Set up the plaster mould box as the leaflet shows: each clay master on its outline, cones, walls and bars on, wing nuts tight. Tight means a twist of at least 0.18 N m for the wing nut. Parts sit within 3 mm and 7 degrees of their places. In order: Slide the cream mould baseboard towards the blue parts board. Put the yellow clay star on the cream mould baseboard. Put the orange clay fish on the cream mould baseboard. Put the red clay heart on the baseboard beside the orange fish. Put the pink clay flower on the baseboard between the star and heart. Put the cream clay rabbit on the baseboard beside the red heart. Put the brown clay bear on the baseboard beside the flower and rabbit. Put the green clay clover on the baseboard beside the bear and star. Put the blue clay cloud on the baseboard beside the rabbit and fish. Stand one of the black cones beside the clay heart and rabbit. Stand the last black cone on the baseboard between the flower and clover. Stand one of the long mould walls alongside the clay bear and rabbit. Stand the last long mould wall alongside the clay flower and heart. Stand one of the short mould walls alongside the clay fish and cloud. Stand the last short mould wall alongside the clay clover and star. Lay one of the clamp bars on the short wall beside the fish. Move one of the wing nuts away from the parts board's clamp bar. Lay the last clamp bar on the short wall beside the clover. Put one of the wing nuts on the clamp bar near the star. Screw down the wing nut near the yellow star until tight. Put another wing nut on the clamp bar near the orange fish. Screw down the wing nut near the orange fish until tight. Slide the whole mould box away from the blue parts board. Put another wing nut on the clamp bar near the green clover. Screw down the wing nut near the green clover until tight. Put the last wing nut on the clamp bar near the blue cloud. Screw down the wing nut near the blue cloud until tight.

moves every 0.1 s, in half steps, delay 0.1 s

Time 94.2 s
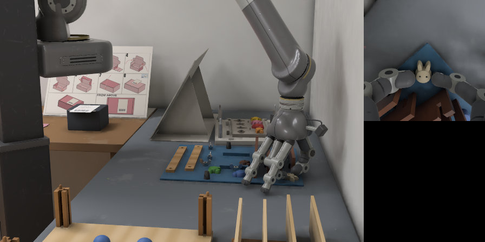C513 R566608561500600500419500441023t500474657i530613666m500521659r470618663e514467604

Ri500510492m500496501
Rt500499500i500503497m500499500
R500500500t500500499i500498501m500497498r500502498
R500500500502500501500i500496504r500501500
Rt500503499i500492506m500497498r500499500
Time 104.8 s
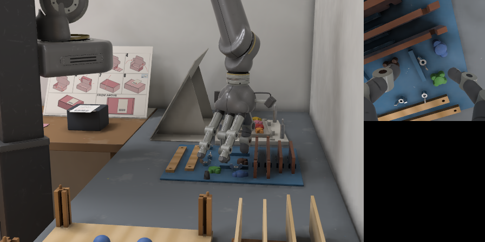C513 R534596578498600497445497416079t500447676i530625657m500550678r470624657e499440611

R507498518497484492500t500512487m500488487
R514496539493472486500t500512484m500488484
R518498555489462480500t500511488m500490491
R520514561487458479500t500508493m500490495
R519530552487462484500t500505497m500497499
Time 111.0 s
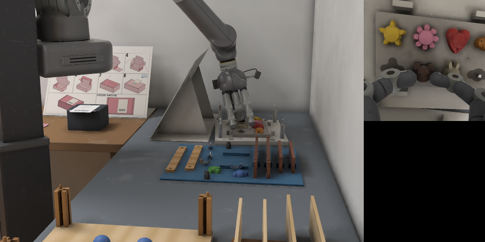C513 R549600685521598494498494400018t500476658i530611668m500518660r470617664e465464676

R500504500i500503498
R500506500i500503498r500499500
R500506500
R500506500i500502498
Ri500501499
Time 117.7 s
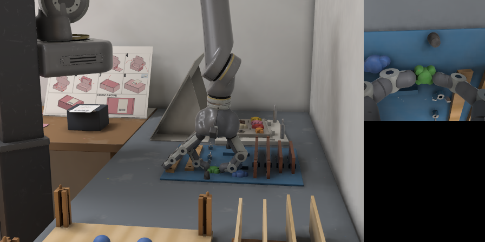C513 R520609576495599510403493522024t500475658i530621660m500523660r470620661e507456618

Ri500494505r500498502
hold
hold
R500486500i500497503r500499501
R503468503
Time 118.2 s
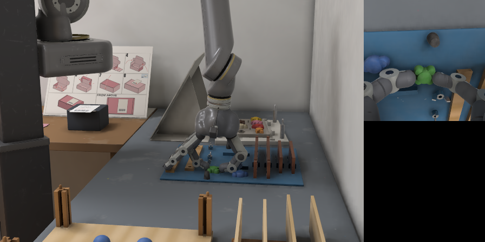C513 R520607576494599510403492522024t500475658i530617664m500522660r470617663e507455618

R516454520501494498500
R532448542498488499500
R553458570498482499500
R565472593500478500500
R568482605500476500500
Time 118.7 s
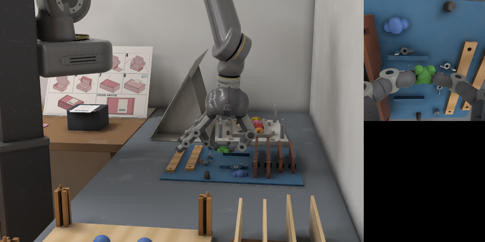C513 R531596591494599509401493509024t500475658i530614666m500522660r470617664e498448630

R564484610498474499500
R557484611499472497500
R552484613501474498500
R547484615501474498500
R541484618501474498500
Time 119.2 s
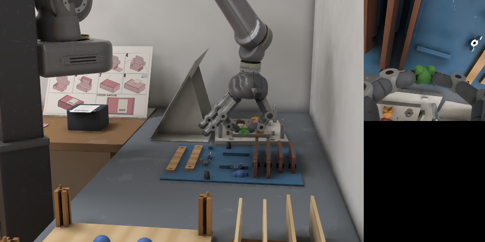C513 R546592622493600507401494484024t500475658i530614666m500522660r470617664e490451647

R534484621500474500500
R526484622500472500500
R521486624501472498500
R515488624501474498500
R506494624502474501500
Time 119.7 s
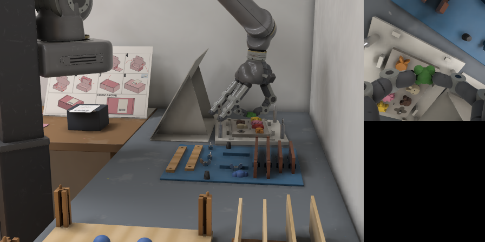C513 R553587657492600504409494459024t500475658i530614666m500522660r470617664e483456659

R501500624502474501500
R496516622501474498500
R490530620501476498500
R488544606502480501500
R487552586502482501500
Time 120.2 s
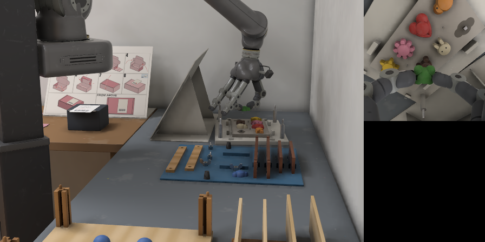C513 R552592687490600502420493440024t500475658i530614666m500522660r470617664e479465667

R491544557503488499500
R495528533503494499500
R497512512
hold
R500500500
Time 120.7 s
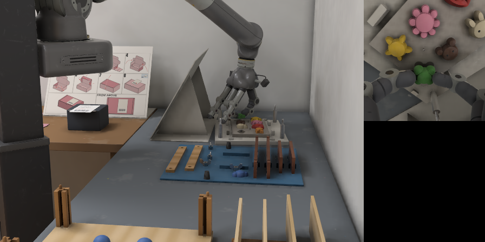C513 R550600698490599502425494434024t500475658i530614666m500522660r470617664e479476671

hold
hold
R501500498503498499500
R501502498504498500500
hold
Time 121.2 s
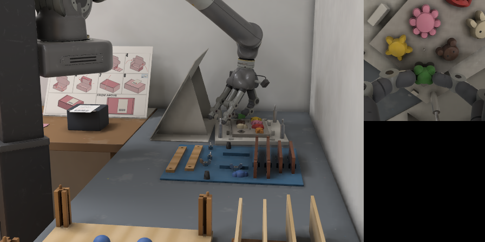C513 R550601699490599503426495433024t500475658i530614666m500522660r470617664e479476671

R500502500
R500504500
R500508500
R500510500
R500508500
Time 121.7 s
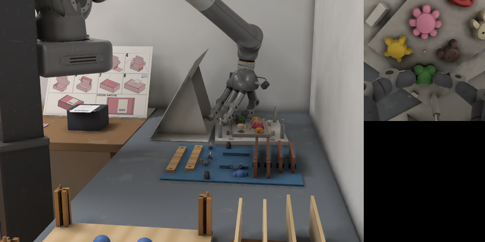C513 R550602699490599504426495433024t500475658i530614666m500522660r470617664e480476670

R500504500
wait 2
R500502500t500501499i500501499m500498499
Rt500500499i500501500m500499500
Rt500498500m500502500
Rt500497500i500501499m500503500
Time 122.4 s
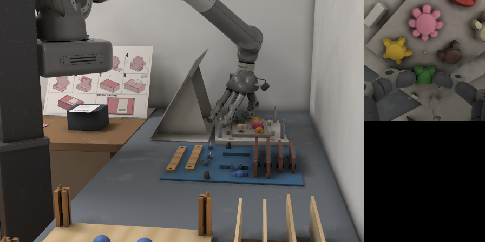C513 R550603699490599504426495433024t500475658i530613667m500522661r470617664e480477670

hold
Ri500506496m500502500r500504497
R501498498t500501500i500508494m500500499r500506495
R501486498t500501500i500508493
R500468496i500506495r500505495
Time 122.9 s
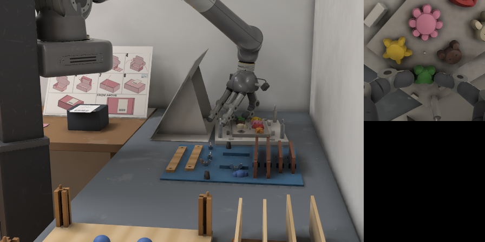C513 R550602698490599504426495433028t500473658i530621660m500525660r470621661e480476670

R496448474502492496500r500504497
R493438445503482493500i500505496r500503497
R489450413507470490500
R487472388505462487500
R487490377506458485500
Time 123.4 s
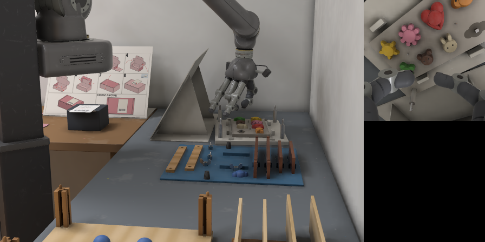C513 R548590680497600507442504419028t500473658i530623658m500525660r470624657e477455662

R486498375504458484500
R486500375503458484500e531436411
R485502381503460484500e537444398
R488502395502466486500e532456403
R490500411498470488500e528468414
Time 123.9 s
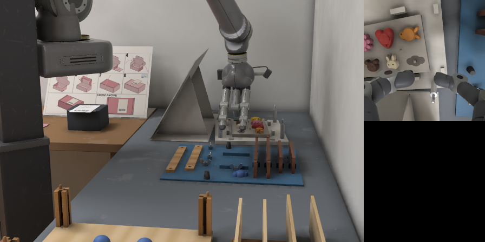C513 R545590647510599512478514403028t500473658i530623658m500525660r470625657e486437637

R492500421498472488500e525474415
R492502427500476489500e521480414
R492502431499480491500e520486413
R492502438499480491500e517488409
R493502440499480491500e515492402
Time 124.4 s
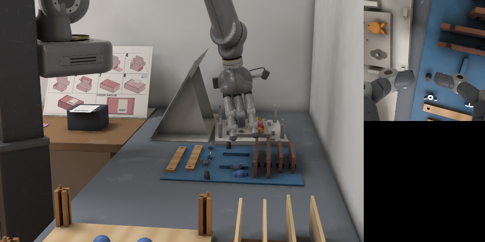C513 R543590629516598514501514401028t500473658i530623658m500525660r470625657e491433617

R493502439499480491500
R494502437499480491500
R493502439499480491500
R493502440498480490500
R492502436498480488500
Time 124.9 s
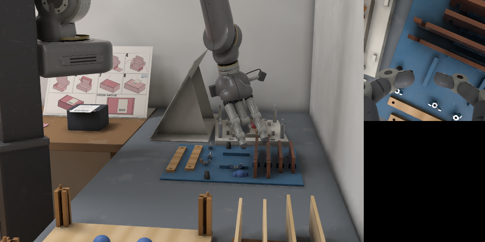C513 R541591611523596517524511404028t500473658i530623658m500525660r470625657e493432583

R491502429498478488500
R493500425498476488500
R492504423497476488500e471516401
R489514413495474485500e467526395
R489524404494470482500e460538385
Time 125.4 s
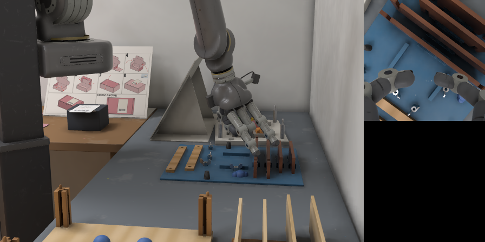C513 R539592589530593520547503412028t500473658i530623658m500525660r470625657e486436554

R488530401494470482500e454548383
R490534407494472482500e449554389
R492532431495478487500e461548418
R494526458497488492500e477536451
R499516482e492520477
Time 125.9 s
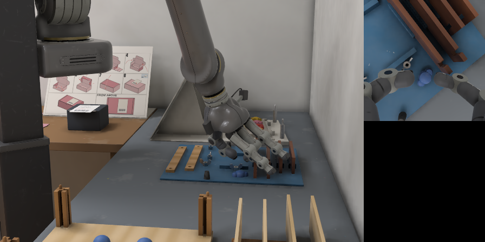C513 R537600568538590523566492425028t500473658i530623658m500525660r470625657e475449529

R500506496500500500500e498506495
R500500500500500500500e501500503
R499500502
hold
hold
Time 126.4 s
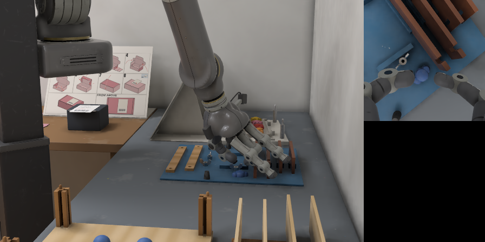C513 R537601568538590523566491425028t500473658i530623658m500525660r470625657e475450529

hold
R498516499500498500500
R498532499500496500500
R498534499
R501528498
R500516500
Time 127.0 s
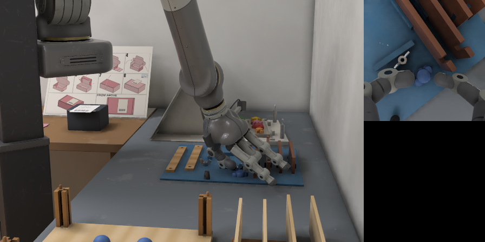C513 R536607567537590524567492427028t500473658i530623658m500525660r470625657e477456526

hold
hold
Rt500504501m500496501
R498504499498502499500
Rm500495501
Rt500503501m500495500
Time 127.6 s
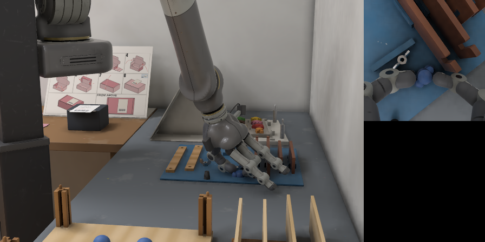C513 R536608568538590524567491426022t500476657i530623658m500522660r470625657e478456527

Rm500500499
Rt500499500m500498499
Rt500500499i500499501m500497498r500496504
R503504497i500497503r500493506
Rt500501500i500496504m500497499r500493506
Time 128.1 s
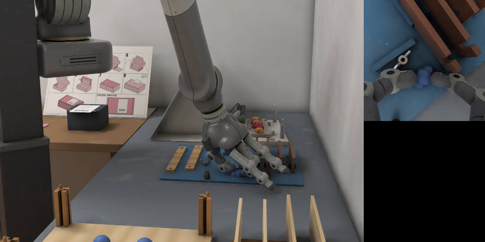C513 R536608568537590523567491426020t500476657i530623659m500519660r470624657e478456527

Ri500496504
Ri500496503r500495504
hold
Ri500497502
Ri500496503
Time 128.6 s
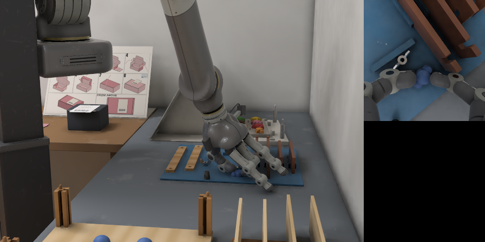C513 R536608568538590523567491426020t500476657i530616664m500519660r470615665e478456527

hold
Ri500496502
hold
hold
hold
Ri500499501
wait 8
R501490498
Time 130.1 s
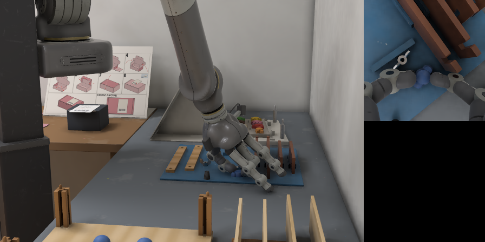C513 R536608568538590523567491426019t500476657i530610668m500519660r470614666e478456527

R501472498
R501448507498496499500t500502500m500497499
R501432518497492501500
R506438546496482505500
R511454576493468506500
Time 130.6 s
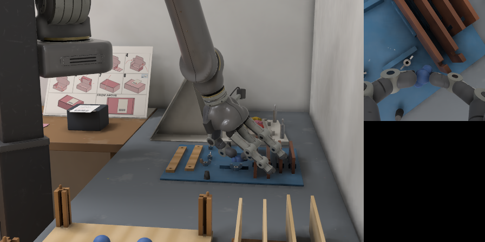C513 R537595572535591524572490431018t500476658i530610668m500518660r470614666e476443535

R514474599493458506500
R516486611495454507500
R516490615495452507500
R516490615498450506500
R515490617500450504500
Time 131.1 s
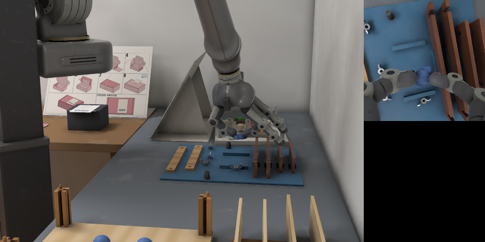C513 R541590603518593531595492470018t500476658i530610668m500518660r470614666e489439555

R514490615500450504500
R516492615503452503500
R515492617506452502500
R516490615508452501500
R517492614508452501500
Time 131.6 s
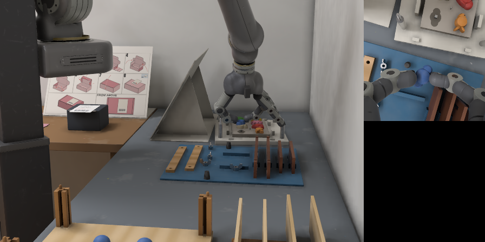C513 R544588636498593538598495517018t500476658i530610668m500518660r470614666e500446568

R516504611511454500500
R513520603513458499500
R510540574511470500500
R506554546507482499500e535572515
R502550520503492497500
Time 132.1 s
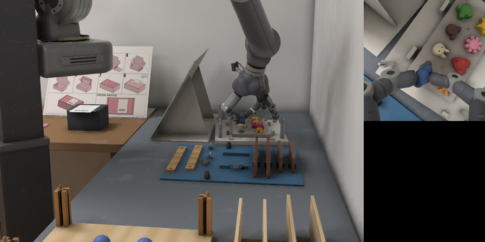C513 R547595660484589542587493549018t500476658i530610668m500518660r470614666e512465576

R501536503
R501518498
R498506499500500500500
hold
R500498500
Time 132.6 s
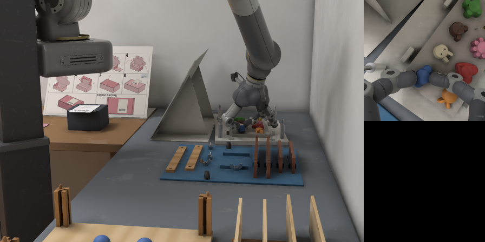C513 R547600660484589542586492550018t500476658i530610668m500518660r470614666e514469576

hold
R500490500i500502499m500498500
R500484500i500503498r500501499
R502488501497500507500i500503498m500499500
R501496503494500515500i500503498
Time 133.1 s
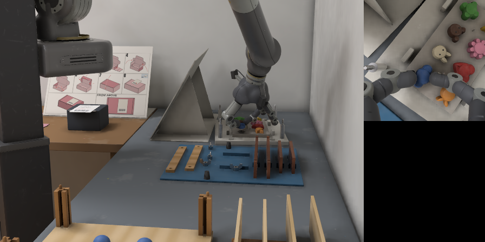C513 R547598660482589542587494550018t500476658i530612666m500518660r470614665e514468577

R503508503495500511500i500503498
R502516501i500503498r500501499
R498514499
R500510500r500502499
R500510500i500501499r500502499
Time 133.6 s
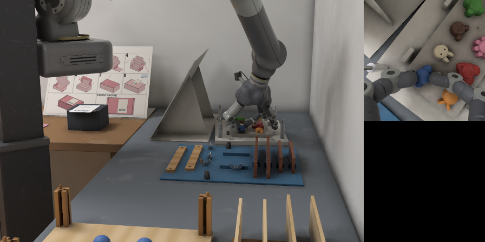C513 R548601660477589540587500550018t500477658i530616664m500518660r470616664e515471580

R500510500r500501499
Ri500501499r500503497
hold
Ri500501499
hold
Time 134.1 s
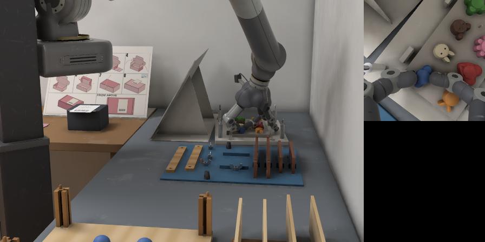C513 R548602660478589540587499550018t500476658i530617663m500518660r470617663e515472580

Rt500501500r500502498
R500502500m500499500r500501499
Rt500499500m500501500r500501500
Rt500498500i500500501m500503500
Rt500496500m500504500
Rt500498500i500499501m500504500r500500501
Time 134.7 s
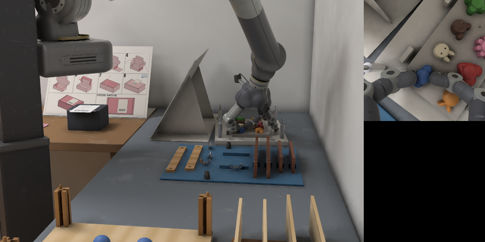C513 R548602660478589540587499550019t500476658i530618663m500518660r470617664e515472580

Ri500500499r500497502
Ri500502498r500498501
Ri500503498r500501500
hold
hold
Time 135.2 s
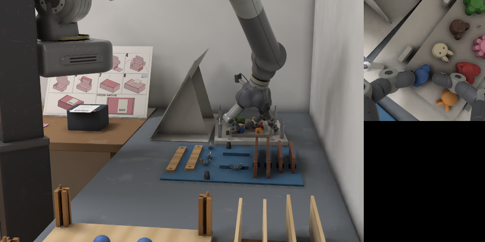C513 R548602661478589540587499550025t500474658i530615665m500522660r470615665e515472580

Ri500503497r500503497
R500500500m500501500r500502498
R500498500t500501500i500507494m500499500r500507494
R500484500t500503499i500503498m500496498r500503497
R500466500t500503500i500505496m500499500r500505496
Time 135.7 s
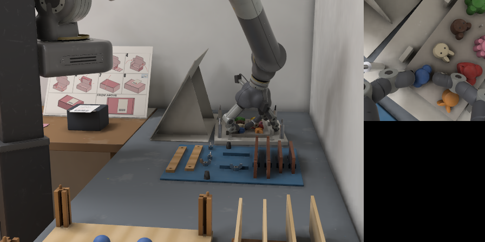C513 R548602660478589540587500550025t500474658i530620661m500522660r470619661e515472580

R498438499500502500500t500502499i500500499m500497499r500501500
R497416497497508503500t500501500i500502498m500501501r500503498
R493420486488526508500
R487440475477548514500i500505496
R483468464471568518500m500501500e463424536
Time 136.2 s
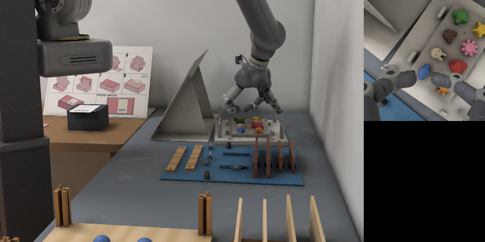C513 R547584658480591537593506536021t500476658i530622660m500521660r470624657e508452582

R480492459468582519500i500502498e466436549
R479512456466588518500e470448561
R479524456468588515500
R478534456469590511500
R478534456471592507500
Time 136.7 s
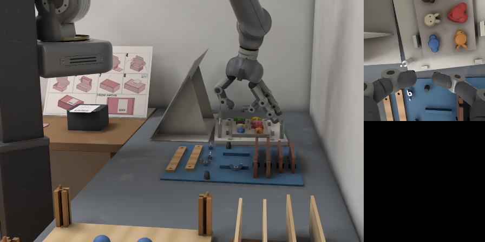C513 R541585646489597521586520454021t500476658i530624657m500521660r470625657e500439598

R479534456472592504500
R479536456474590500500
R480540459477584497500
R483540464481574494500
R488536477487548495500
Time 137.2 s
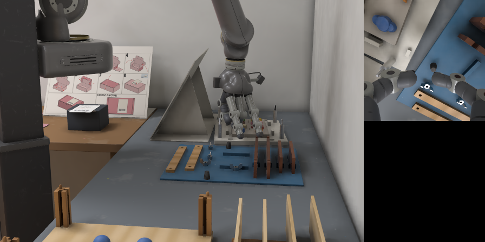C513 R536595634498600504520505402022t500476658i530625657m500521660r470625657e495438619

R494530489493522497500
R498520495496508498500
hold
hold
hold
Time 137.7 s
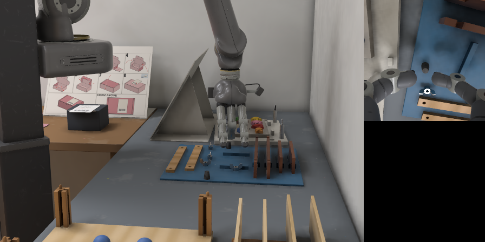C513 R535600631500600500502500400022t500476658i530625657m500521660r470625657e496441623

R499514497
R498526495501498503500
R499528497
R501524498
R498514499
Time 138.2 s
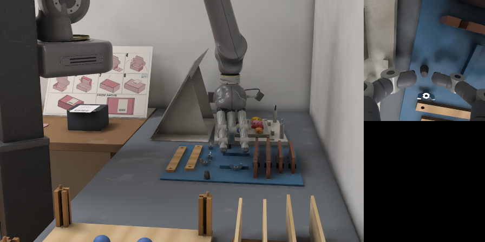C513 R535606630499600500503500400022t500476658i530625657m500521660r470625657e499445623

hold
hold
Rt500504500m500496500
Rt500505500m500495500
Rm500495500
Rt500504500m500495500
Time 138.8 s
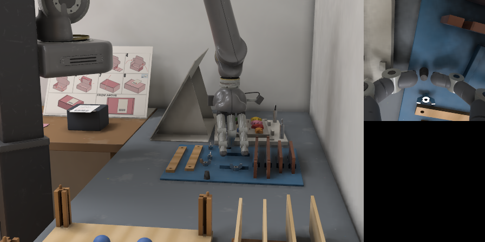C513 R534607630499600500503500400015t500479658i530625657m500518660r470625657e499445623

Rt500503500m500495500
Rt500503500m500495500
Rt500504500m500495500
Rt500500499i500499501m500498499r500499500
Rt500500499i500495504m500498498r500497503
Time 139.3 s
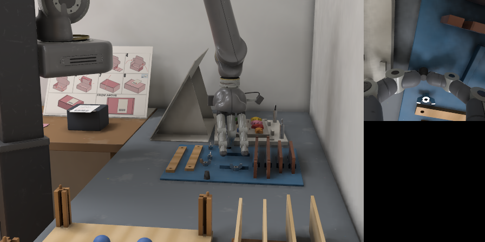C513 R534607630499600500503500400006t500483658i530624657m500513661r470625657e499445623

Ri500493506r500495504
Rt500503499i500493506m500496498r500492506
Ri500492506
Ri500495504r500493505
R500498500t500502499r500495504
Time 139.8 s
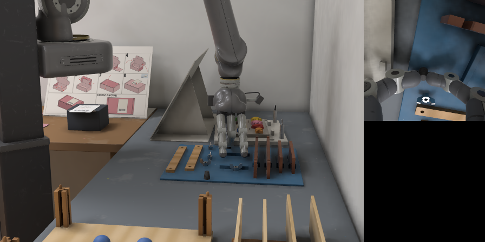C513 R534607630499600500503500400006t500483658i530617664m500512660r470616664e499445623

R500486500i500497502
R501472503i500499501r500497502
R506452511e477466497
R514442523e471464503
R532448553i500502499e474480520
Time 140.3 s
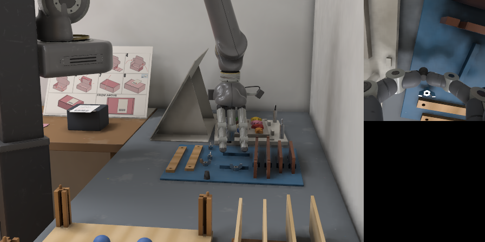C513 R535599632500600500503500400006t500483658i530614666m500513660r470610668e494439623

R546462580502500501500i500503498e485502535
R557480596502502501500e498522545
R558496599502502501500
R553514590
R543526577502502501500
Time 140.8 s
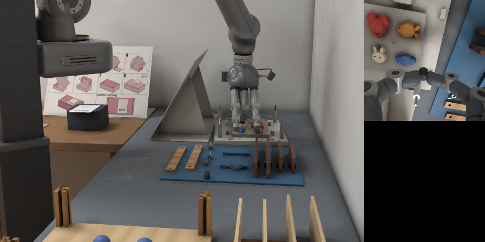C513 R548592653499600501502501400006t500483658i530616665m500513660r470610668e493443632

R530528552
R517524527503500499500
R507512509
R502502501
hold
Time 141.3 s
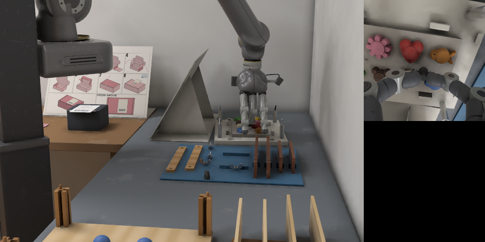C513 R555598665498600502502502400006t500483658i530616664m500513660r470610668e497453639

hold
R500504500496500498500
R500508500492500499500
R498506499
R498504499
